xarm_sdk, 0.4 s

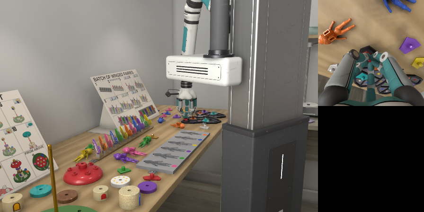R 492 -152 36, 0 0 -100, 18 -98 0, 6, tips 0 -14 145, 9 -3 145, 5 7 143, -6 9 145, -14 -5 145. Base. Camera -652 801 407, 81 -55 -21, -57 -82 -2
arm.set_servo_cartesian([492.1, -152.3, 35.6, -179.8, -0.1, 10.3])
arm.set_gripper_position(33)
arm.move_thumb(0.0, -13.9, 144.6)
arm.move_index(9.3, -3.3, 145.0)
arm.move_middle(5.1, 6.9, 143.1)
arm.move_ring(-6.2, 8.7, 144.9)
arm.move_little(-13.9, -4.7, 144.9)
base.move(0.0, 0.0, 0.0)

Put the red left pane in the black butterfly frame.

arm.set_servo_cartesian([492.2, -152.9, 31.8, -179.8, 0.0, 10.3])
arm.set_gripper_position(0)
arm.move_thumb(0.0, -5.8, 140.5)
arm.move_index(-3.8, 0.6, 136.9)
arm.move_middle(0.0, -0.2, 138.1)
arm.move_ring(1.7, -4.4, 135.9)
arm.move_little(0.1, -1.6, 137.0)
